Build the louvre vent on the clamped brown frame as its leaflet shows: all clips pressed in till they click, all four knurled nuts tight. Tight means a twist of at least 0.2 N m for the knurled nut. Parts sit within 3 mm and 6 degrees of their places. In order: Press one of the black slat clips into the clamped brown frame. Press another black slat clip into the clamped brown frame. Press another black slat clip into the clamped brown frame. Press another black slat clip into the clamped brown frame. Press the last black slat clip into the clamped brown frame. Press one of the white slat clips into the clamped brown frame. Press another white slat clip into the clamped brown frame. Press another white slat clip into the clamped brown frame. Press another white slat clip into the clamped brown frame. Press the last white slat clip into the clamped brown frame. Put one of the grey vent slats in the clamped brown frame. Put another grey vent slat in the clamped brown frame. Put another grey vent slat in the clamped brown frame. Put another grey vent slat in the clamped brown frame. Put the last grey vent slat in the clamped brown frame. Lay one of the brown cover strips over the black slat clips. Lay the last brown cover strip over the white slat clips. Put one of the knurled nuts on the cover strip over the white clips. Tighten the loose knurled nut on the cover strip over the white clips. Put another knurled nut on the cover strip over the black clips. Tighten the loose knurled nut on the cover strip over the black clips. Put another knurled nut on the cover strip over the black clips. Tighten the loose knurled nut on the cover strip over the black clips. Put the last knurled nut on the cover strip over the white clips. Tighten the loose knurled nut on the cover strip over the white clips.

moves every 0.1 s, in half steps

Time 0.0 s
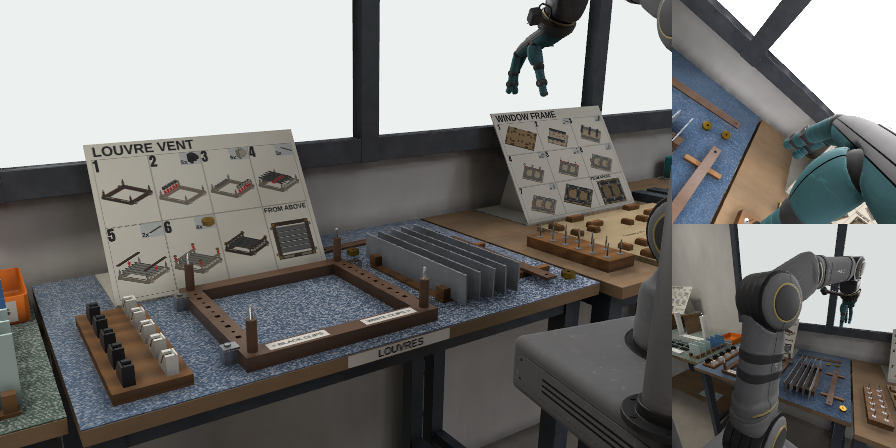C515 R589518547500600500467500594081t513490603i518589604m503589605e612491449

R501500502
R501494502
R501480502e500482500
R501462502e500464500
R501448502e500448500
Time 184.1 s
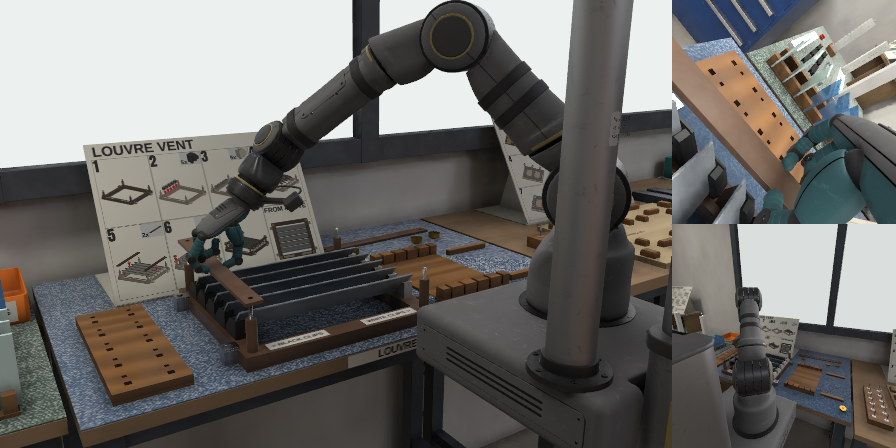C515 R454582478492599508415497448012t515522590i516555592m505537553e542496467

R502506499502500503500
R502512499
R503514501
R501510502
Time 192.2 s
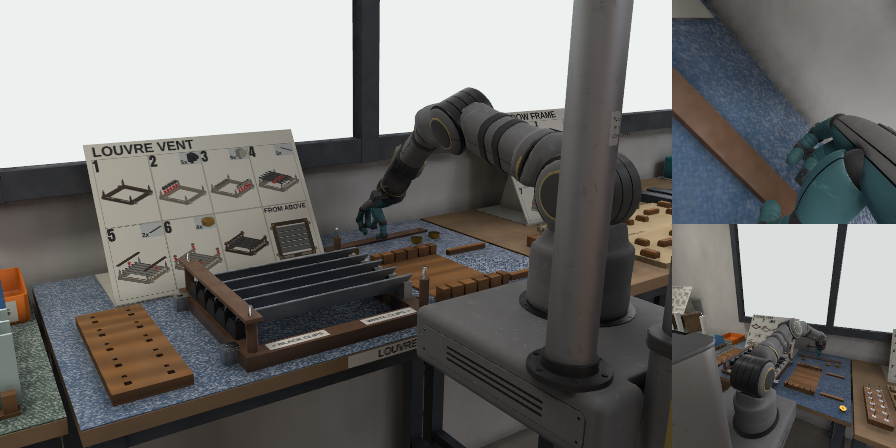C515 R519604597500600500443500582023t513515591i513564592m505537562e552528506

R500524500
R500520500
hold
R502508499
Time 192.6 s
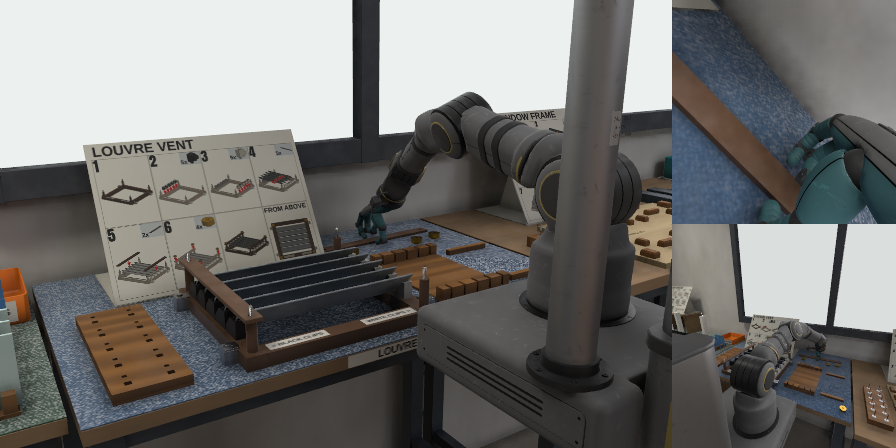C515 R519607597500600500443500582023t513515590i513564591m505537562e552530507

hold
Rt500502500i500498501
Rt501504500i501496501
hold
Rt501503500i501496501
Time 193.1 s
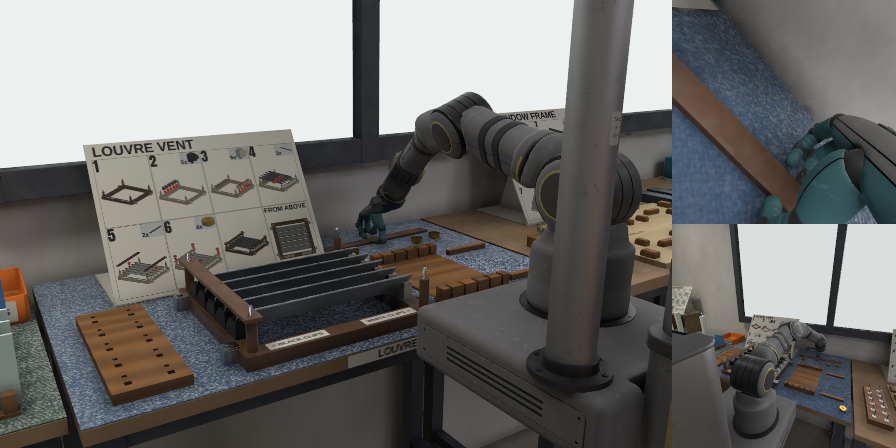C515 R519607597500600500443500582018t514518590i514561591m505537562e552530507

Rt500503500i500496501
Ri500496501
Rt500497500i500496501
Ri500496501
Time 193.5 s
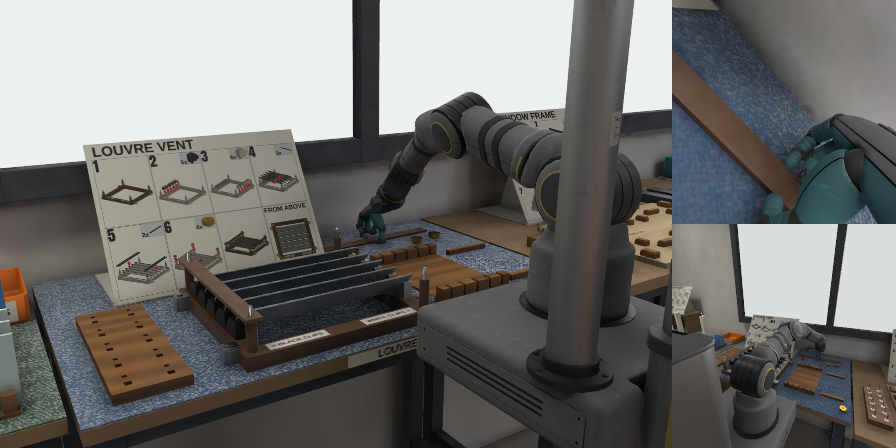C515 R519607597500600500443500582016t514518590i514557591m505537562e552530507

Ri500496501
Ri500498501
Rt500503500i500498500
Rt501507499i501495498m500500497
Rt500510498i501493497
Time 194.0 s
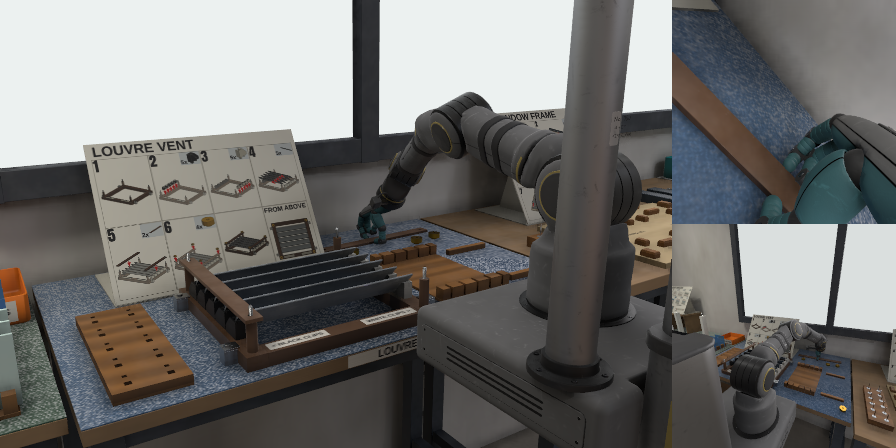C515 R519607597500600500443500582014t514519590i515555590m505537561e552530507

hold
Rt501509498i502492497m500500497
R501502502
R501498502i502491497m500500497
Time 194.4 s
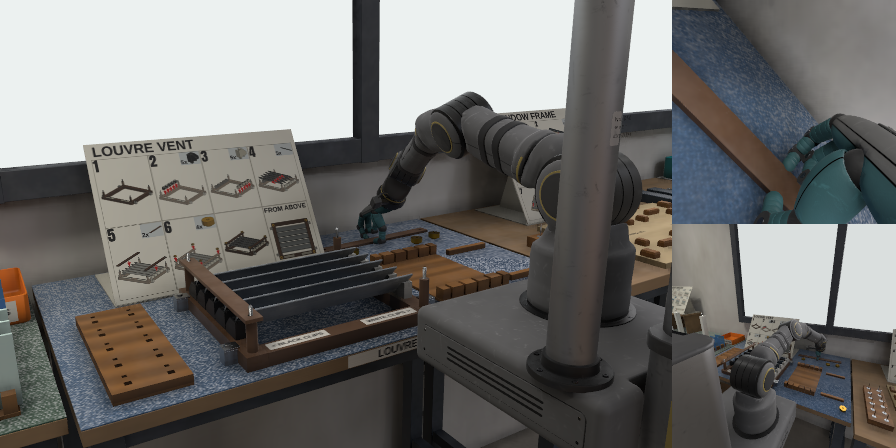C515 R520607597500600500443500582013t514521590i515555591m505537557e552530507

R499490503m500500497
R500482500
R500462500
R502438499i500490496m500501498e493468486
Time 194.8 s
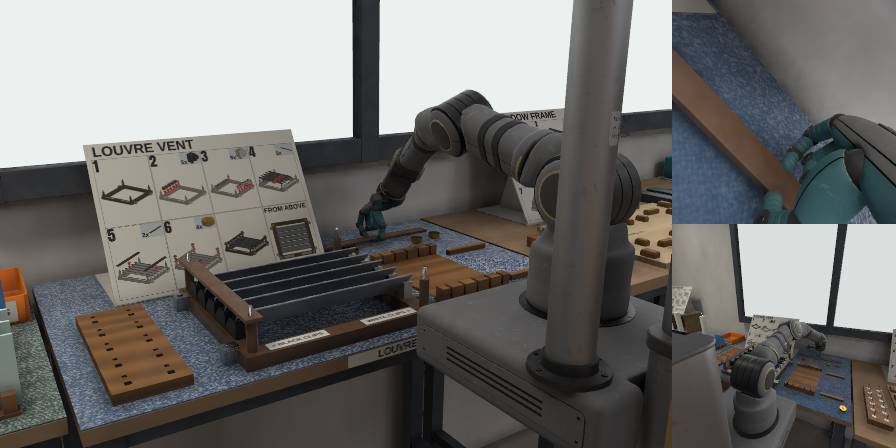C515 R519605597500600500443500582012t515521591i516555592m505537555e552528506

R501410502e492460481
R500390500
R502380492500498500500
R499384474500492500500
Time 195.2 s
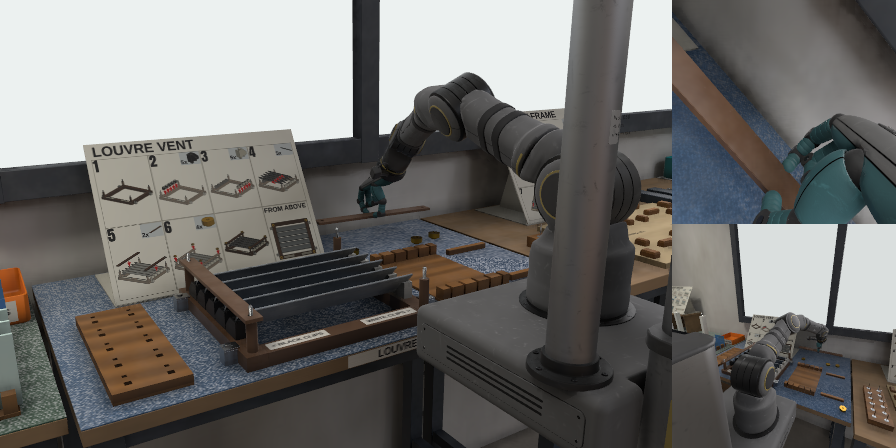C515 R519589597500600500443500582013t515521591i514555592m505538553e551521503

R500406447500476500500
R500438415500454500500
R499468387500438500500
R499488370498428501500
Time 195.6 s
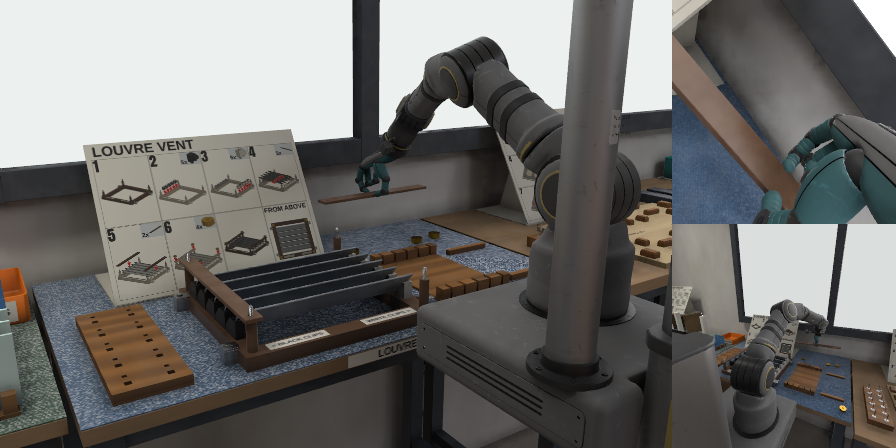C515 R520577586500600501428500569013t515521591i514555592m505538553e554507496

R495496361498424501500
R496500358498422501500e533444453
R496500358499422498500
R497500357499422498500
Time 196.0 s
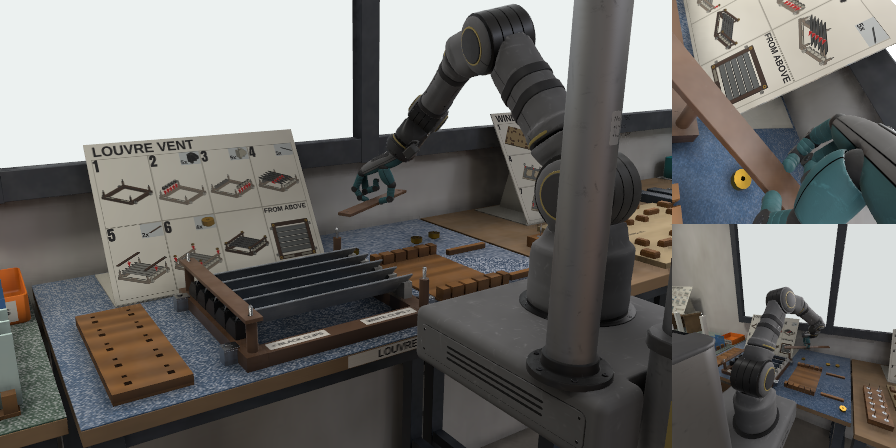C515 R519576563500600501406499533013t515521591i514555592m505538553e560496488

R497500357499422498500
R497500357498422501500
R497502357497422499500
R498502359497424499500
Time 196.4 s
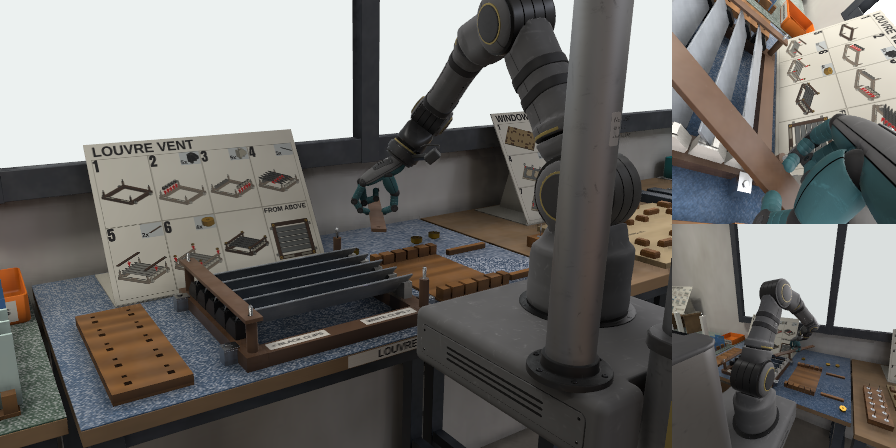C515 R518576540500600501400500491013t515521591i514555592m505538553e564490481

R497502367497426499500t499508496i502490495
R498502383497434499500
R500506411497448499500
R500514442500468500500
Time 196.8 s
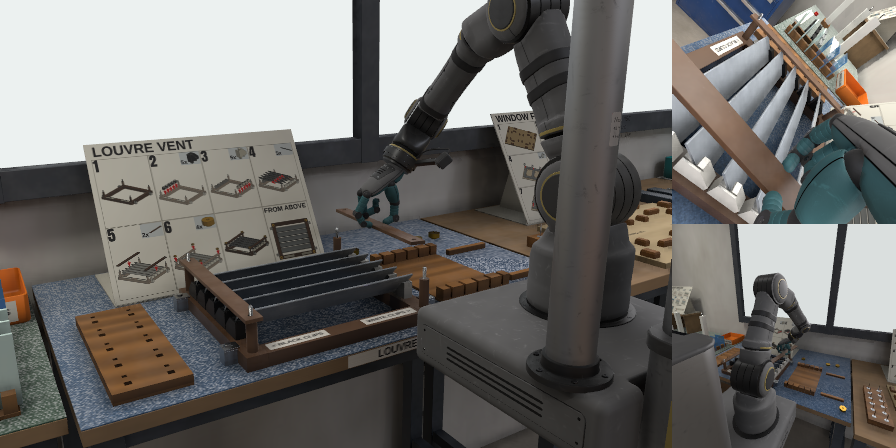C515 R518577522500600500409500458013t514521591i515555592m505538553e566487475

R500516468500484500500
R500514486
hold
hold
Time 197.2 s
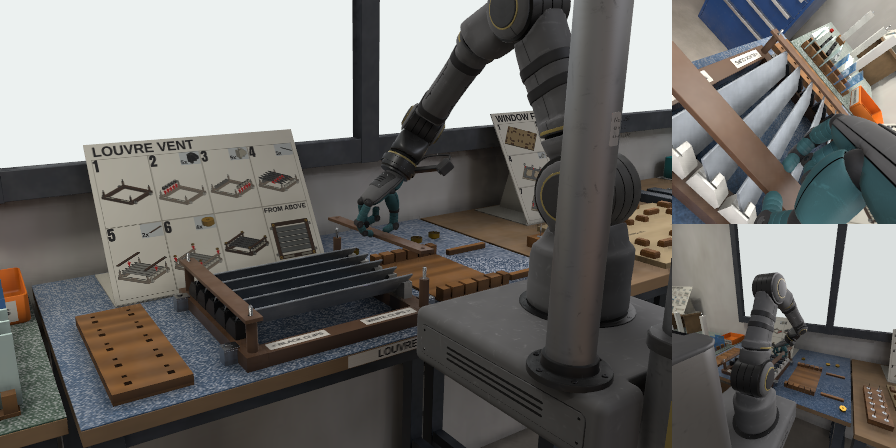C515 R518579516500600501414500449013t514521591i515555592m505538553e566486475

hold
hold
R503502501503498501500
R503508498508498502500
R505512497512498504500
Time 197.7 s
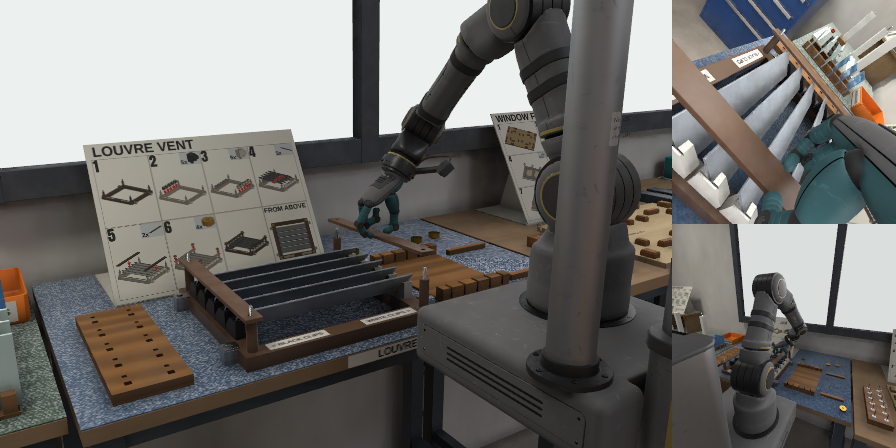C515 R518580516500600501414500448013t514521591i515555592m505538553e566486475

R505512497515498504500
hold
hold
hold
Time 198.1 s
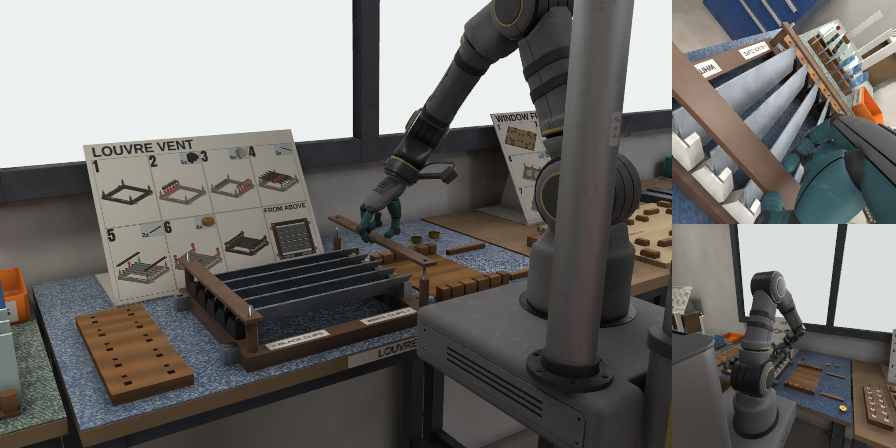C515 R519581516498600508415502447013t514521591i515555592m505538553e567485473

R500500500
hold
hold
hold
R501500502503500501500
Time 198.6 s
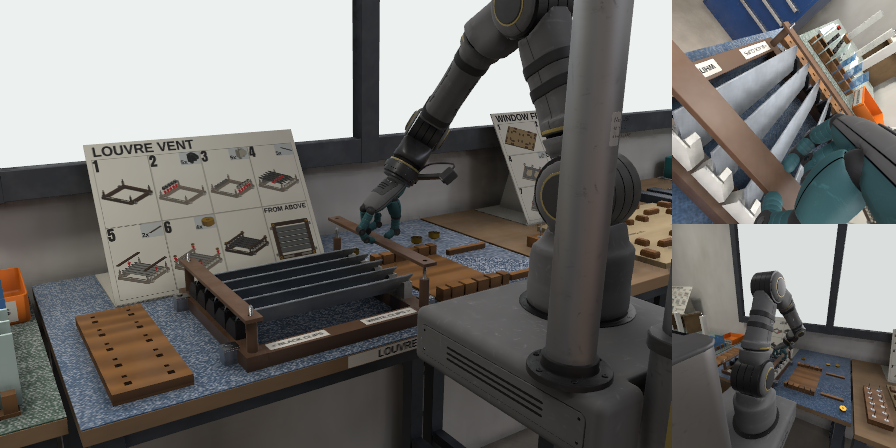C515 R518582516498600508415502447013t514521591i515555592m505538553e567485473

R500500500504500499500
R500504500
R500508500503500501500
R501512502
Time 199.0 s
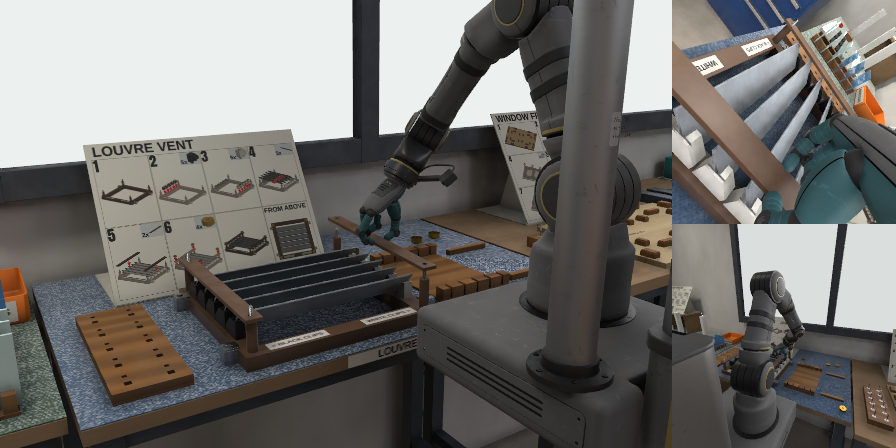C515 R518583516498599510415504447013t514521591i515555592m505538553e567485473

R501512502
hold
R500504500
hold
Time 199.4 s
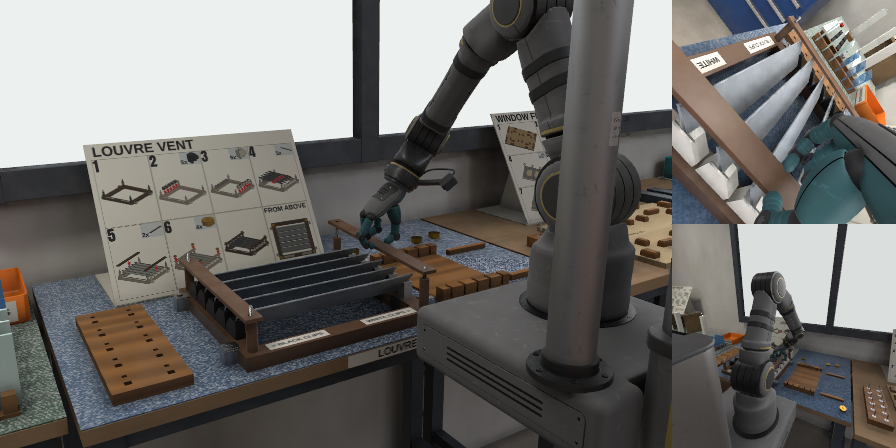C515 R518584516497599511415503447013t514521591i515555592m505538553e567486474

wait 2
R501502502499500498500
R501506502497500495500
R500510500494500494500
R498510501494500494500
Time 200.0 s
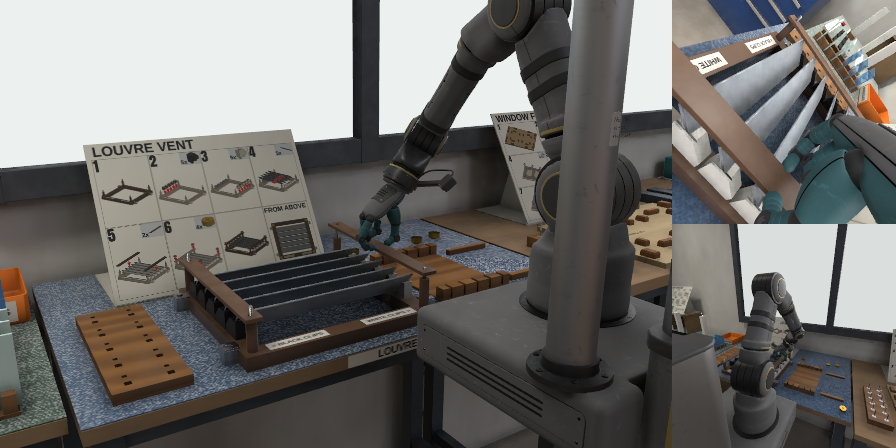C515 R518585515499600509415504447013t514521591i515555592m505538553e566486475

hold
R501502502
hold
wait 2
R501504502
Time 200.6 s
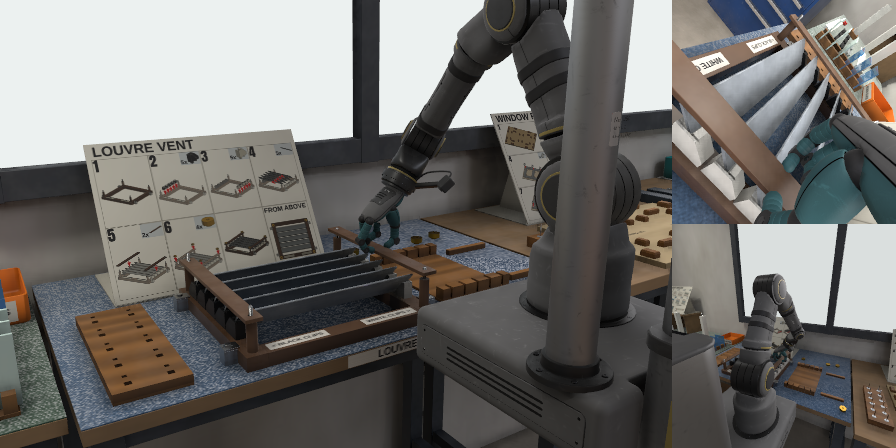C515 R518586516501600507415505447013t514521591i515555592m505538553e565487476

R501510502
R501516502
R500516500498500501500
hold
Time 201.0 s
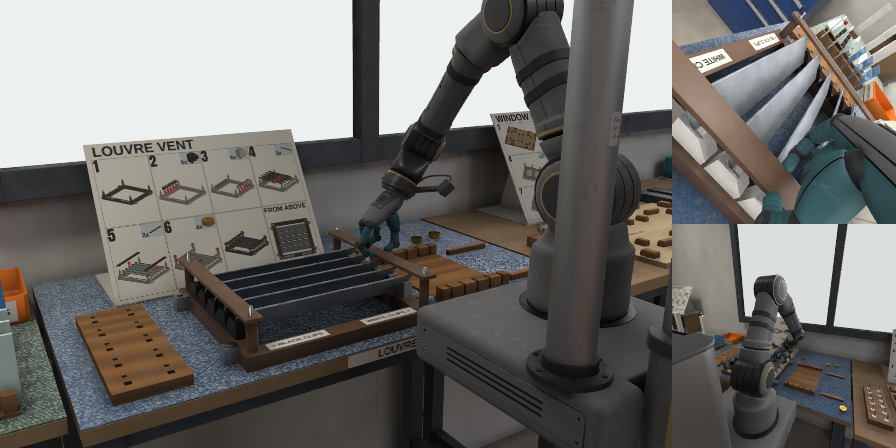C515 R518588516501600507415504447013t514521591i515555592m505538553e565488477

hold
R501500502
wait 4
R501502502
Rt499507496
hold
hold
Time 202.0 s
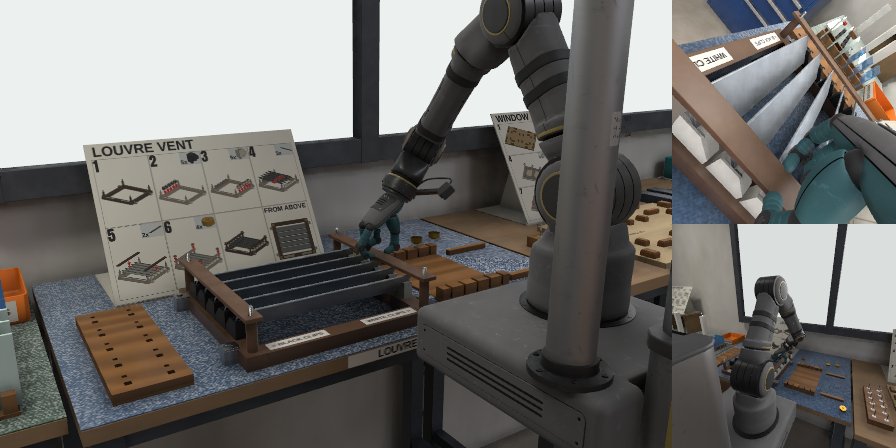C515 R519589516500600507415504447013t514521591i515556592m505538553e564488478

Rt499504498i501495498
Rt500500501i500499500
Rt500499500i500501500
Rt500498500i500502500
Rt500497500i500502500
Rt500496500i500503500
Rt499494500i499507500m500499503
Rt499497499m500500505
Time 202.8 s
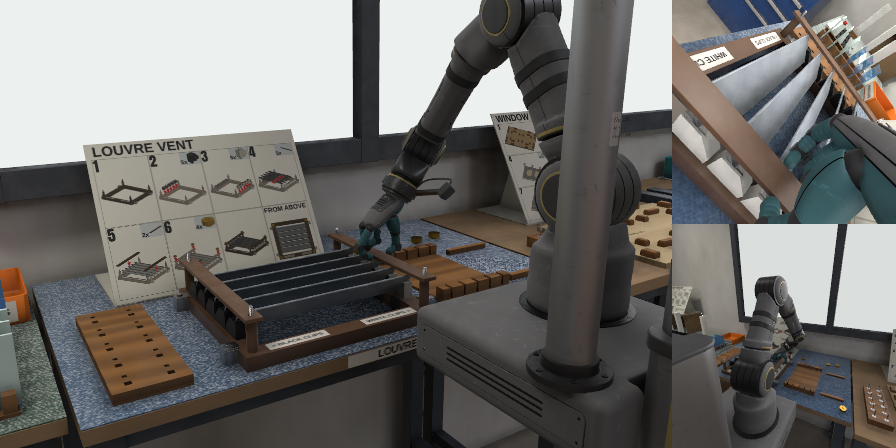C515 R519589516500600507415504447020t514516591i514560592m505538554e564488478

Rm500500505
Ri499501500m500500505
R501494502m500499504
R501486502m500499503
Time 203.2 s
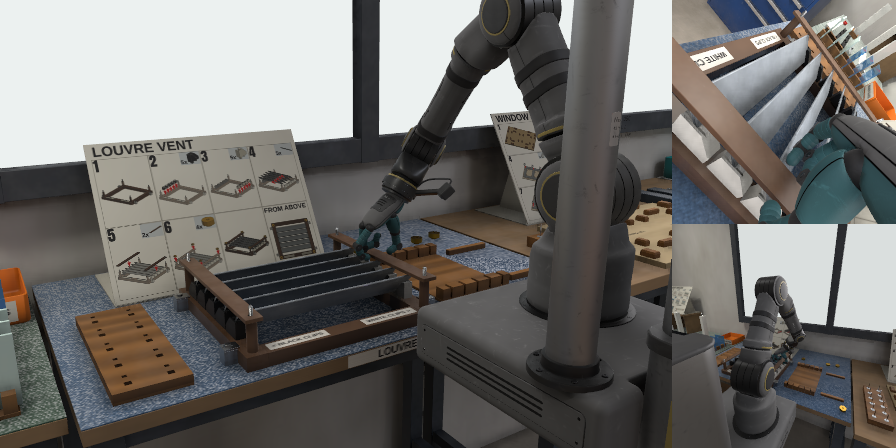C515 R519589516500600507415504447023t513515590i513564592m505537560e564488478

R501472502m500500502
R500456500
R502450499m500500501
R502456499
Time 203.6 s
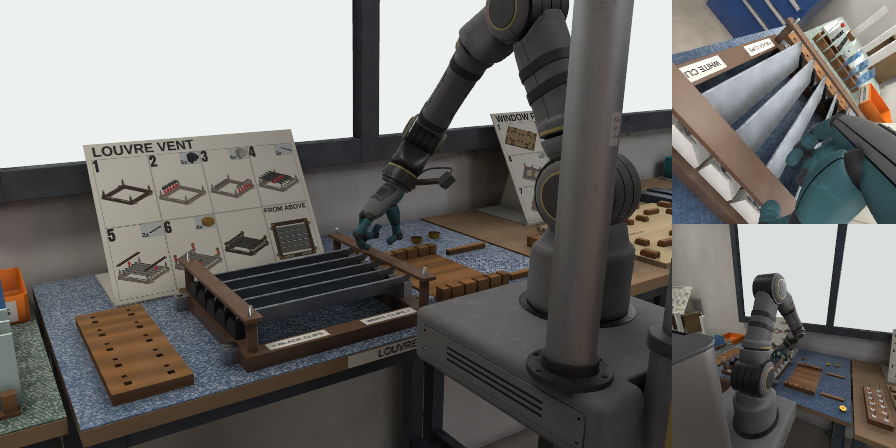C515 R519584516500600507415504447023t513515590i513564592m505537562e566486475

R501468502
hold
hold
hold
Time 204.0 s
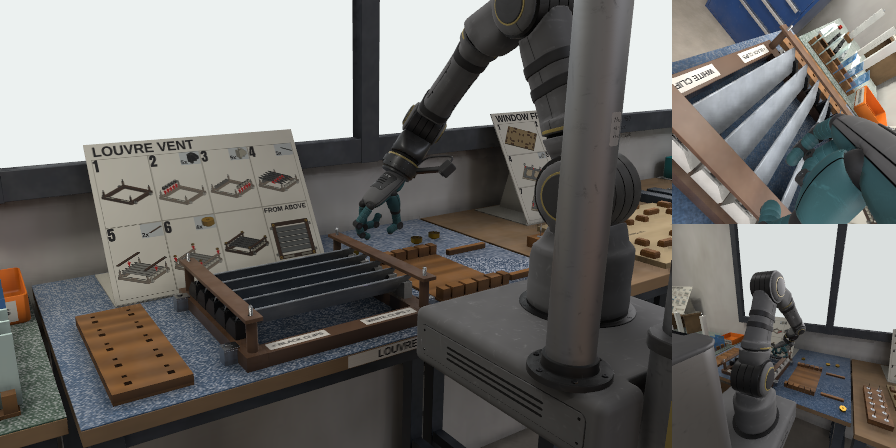C515 R519579516500600507415504447023t513515590i513564592m505537562e567485473

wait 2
Rt501499503i500502504m500500503
Rt501492510i501510511m499504519
Rt501483513i503519512m499524537
Rt501479510i504520507m500544537
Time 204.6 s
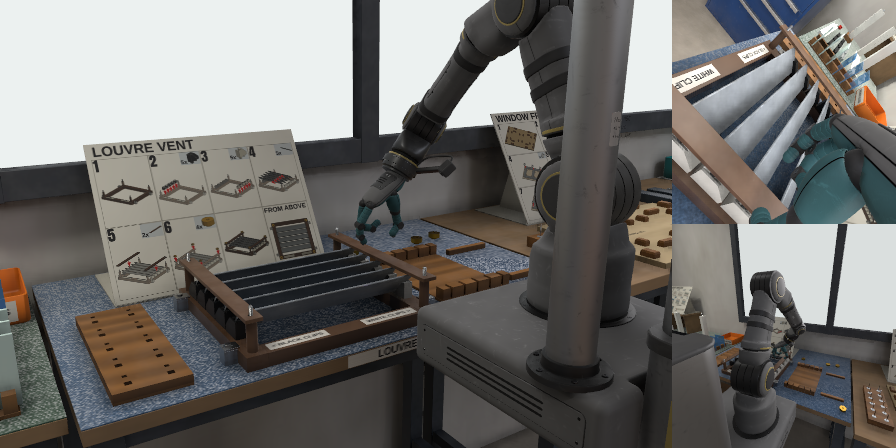C515 R519579516500600507415504447032t514510597i513572600m505537575e567485473

Rt499483503i505511502m501544522
Ri504505500m501531506
Rm501516500
hold
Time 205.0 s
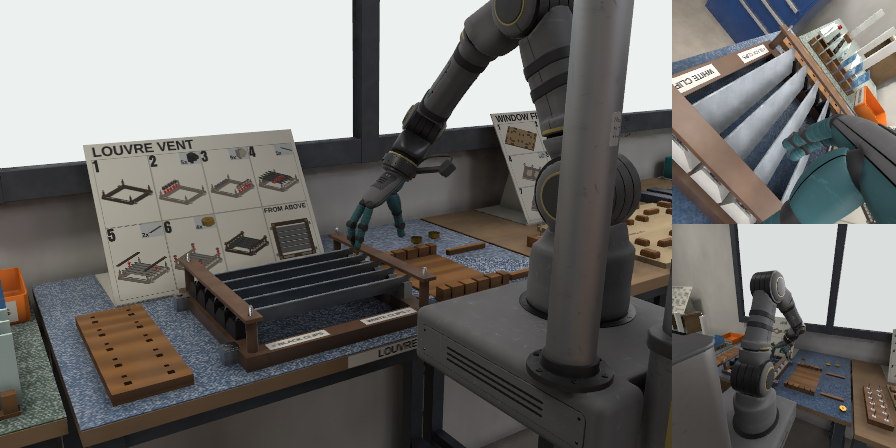C515 R519579516500600507415504447081t513491604i519588605m505585606e567485473

Ri501501500
hold
hold
R500494500
R500486500
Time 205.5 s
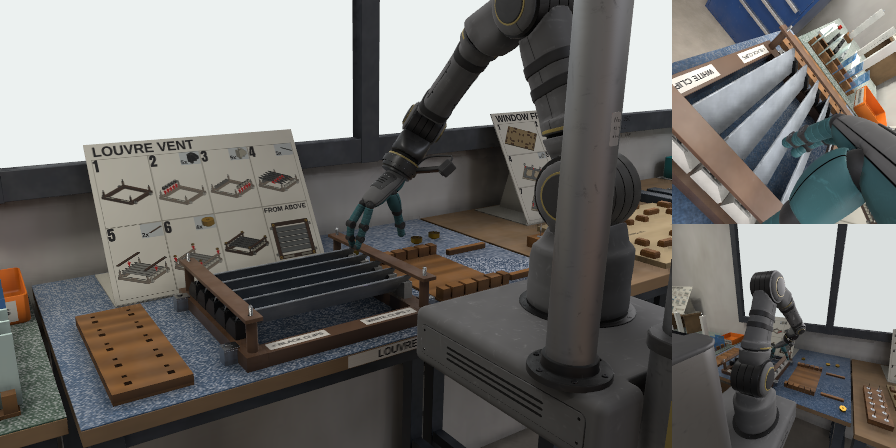C515 R519579516500600507415504447081t513490603i520589604m505590605e568485473

R501478502
R501476502
R501480502
hold
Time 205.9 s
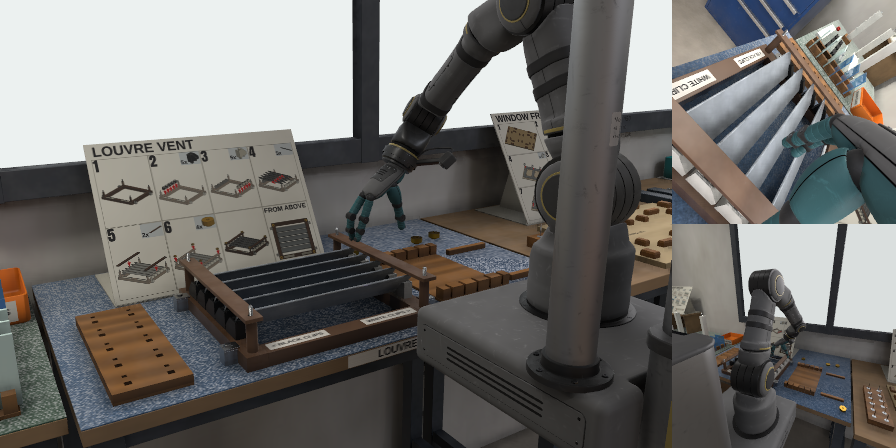C515 R519576516500600507415504447081t513490603i520589604m506590605e569484471

hold
hold
hold
B500505500
B501518501
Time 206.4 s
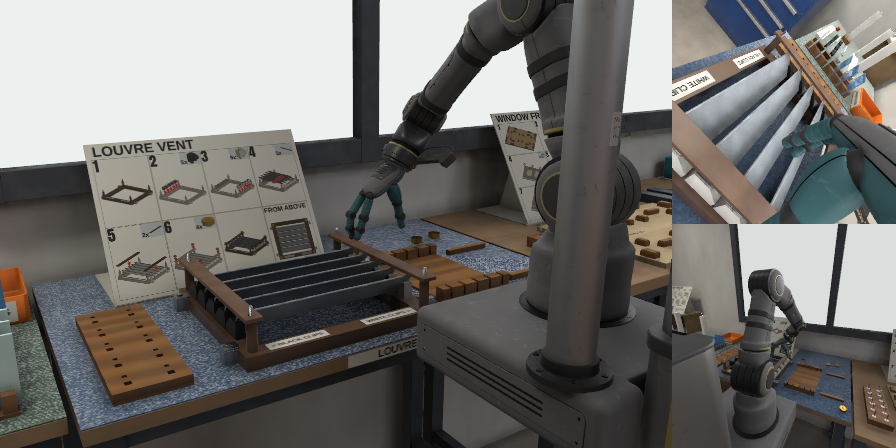C515 R518575516500600507415504447081t513490603i520589604m506590605e568484471

R499498498 B502533502
B502539502
B502534501
B501520501
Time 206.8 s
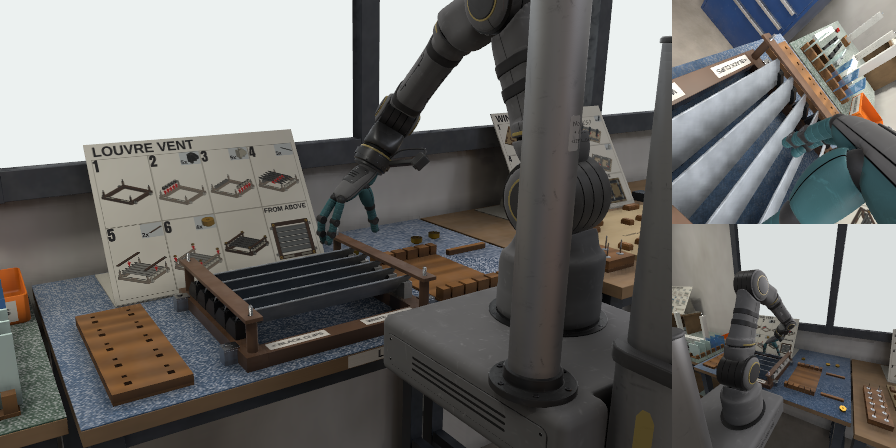C515 R505575508501600507415504447081t513490603i520589604m506590605e556484464

hold
hold
hold
hold
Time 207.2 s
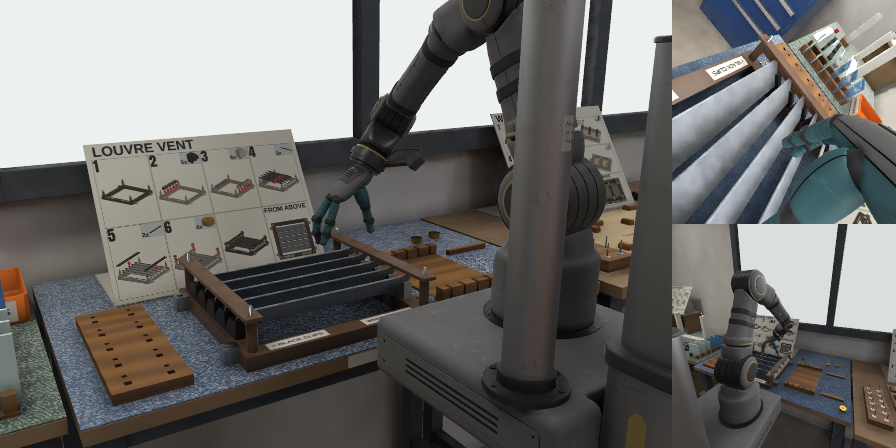C515 R504575508500600507415504447081t513490603i520589604m506590605e554484463

hold
hold
R506500513500506500500t500503501i500499501m500499500
R515498526500512500500t500511501i500493501m500493500
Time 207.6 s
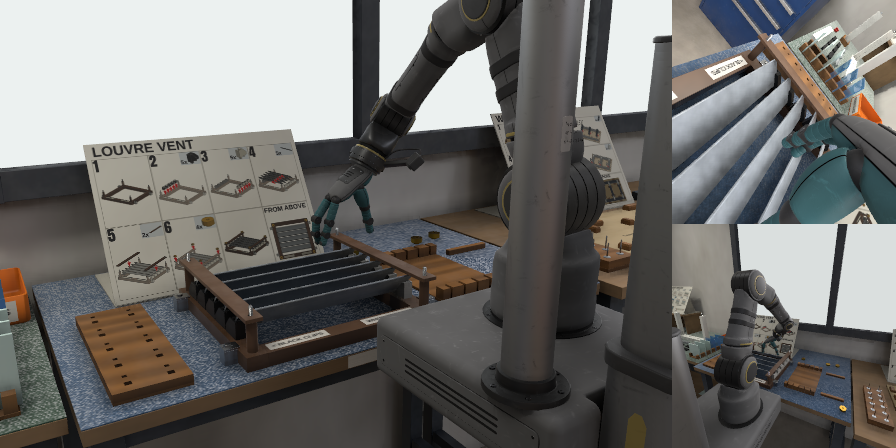C515 R504575508500600507415504448081t513491604i520588605m505589605e554484463

R529498553498526501500t500516501i500489501m500488500
R543498577498538501500i500487500m500489500
R557498606498550501500t499511500i500489500m500489500
R569500627498560501500t499505500i500489500m500488500
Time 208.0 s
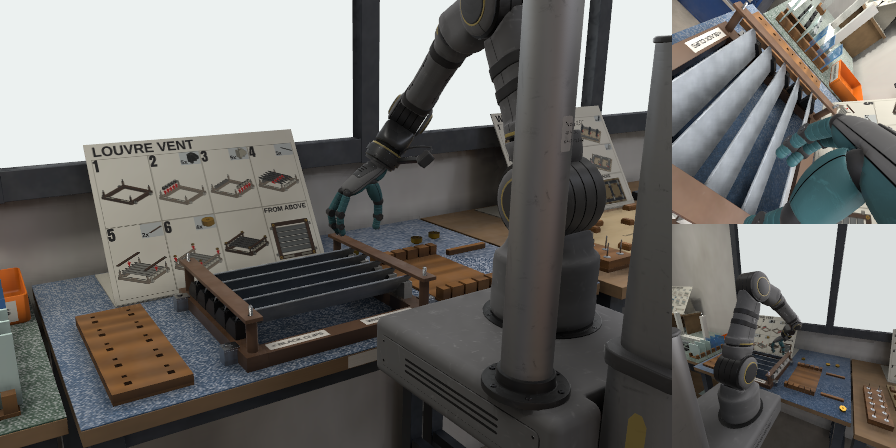C515 R511575521501600505405503468053t513508605i520572605m505575605e555485466

R575502640499566503500t500506500i500495500m500488500
R578506643499568503500t500505500i500495500m500495500
R579510642499570503500i500496500m500496500
R578514640499572503500t500506499i500496499m500496499
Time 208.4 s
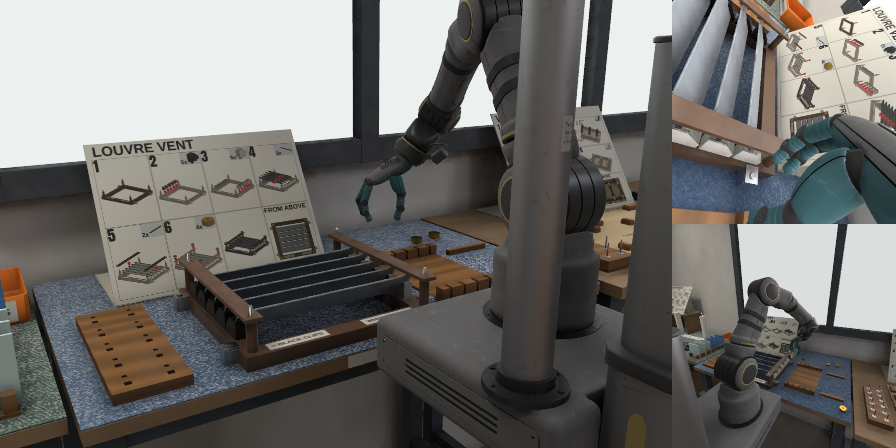C515 R524576544502600503400501506040t512513605i520566605m505566606e555489475

R579518642499574503500t500501500i500498500m500498500
R579522645499574503500t501505499i500497499m500497499
R580522646499574503500t500499500i500501500m500501500
R580524646499574503500i500501500e498566569
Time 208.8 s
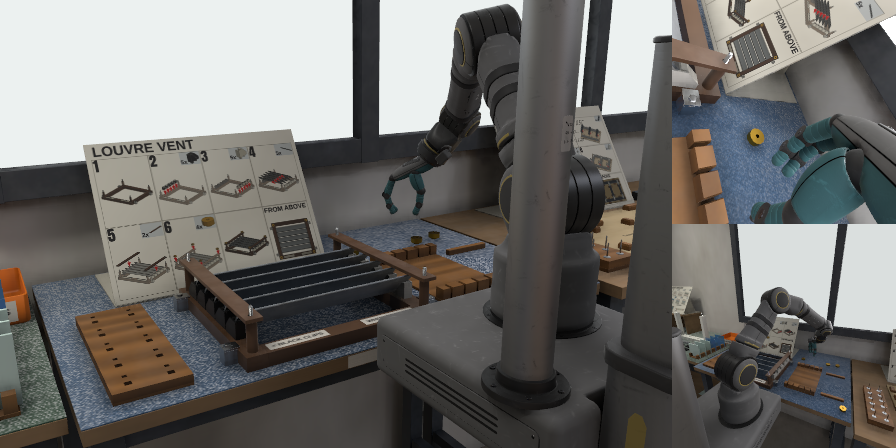C515 R537579568501600501411501545035t513516604i520564605m505564605e556497486

R580524646499574503500
R576524644499574503500
R571528633501570502500
R562534617501564502500
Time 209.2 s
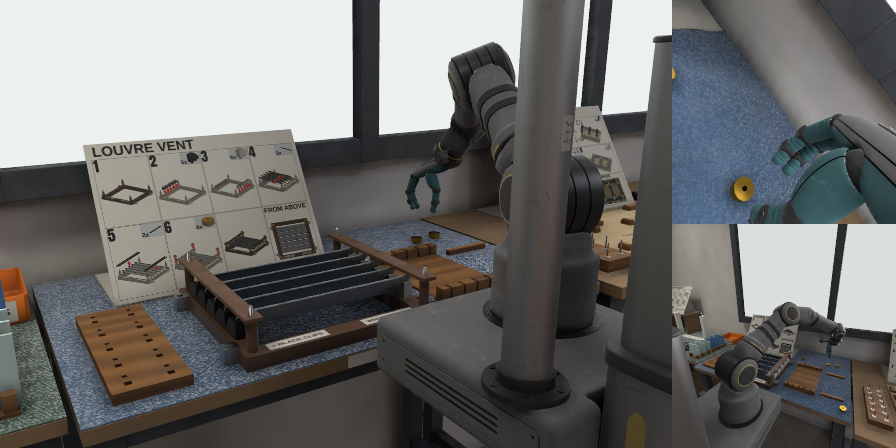C515 R549583590500600499436501577037t513515604i520565605m505565605e556511498

R548550593501544502500
R535564570
R521564546
R514552527
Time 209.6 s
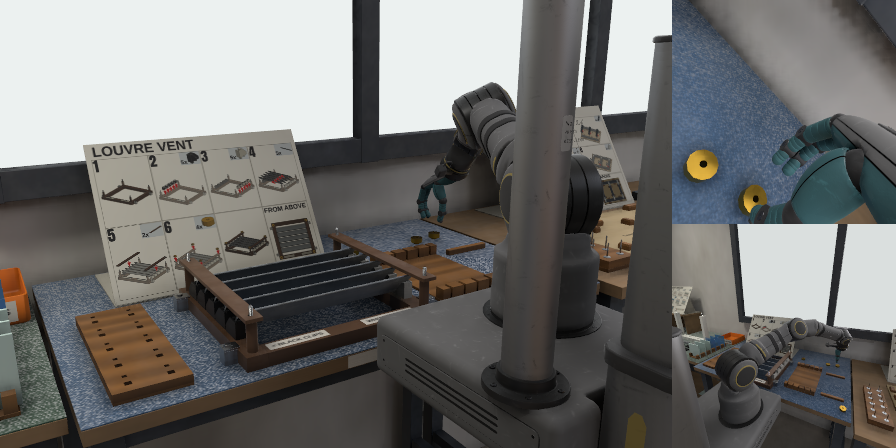C515 R555593602500600499448501585038t513515604i520565605m505565605e560526505

R506530513
hold
hold
hold
hold
